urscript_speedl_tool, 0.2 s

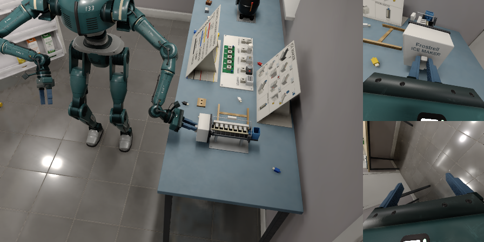R -604 1260 1150, 10 71 -70, -59 61 53, 106. L 140 1281 1044, 93 35 -12, -13 0 -99, 18. Base. Camera 1371, 5 76 64, 100 -6 0

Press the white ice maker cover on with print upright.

speedl(in_tool([0.000, 0.000, 0.000, 0.00, 0.00, 0.00]), a=5) # right
rq_move(9) # right
speedl(in_tool([-0.006, -0.004, -0.018, 0.00, 0.00, 0.00]), a=5) # left
rq_move(122) # left
set_base([0.000, 0.000, 0.00])
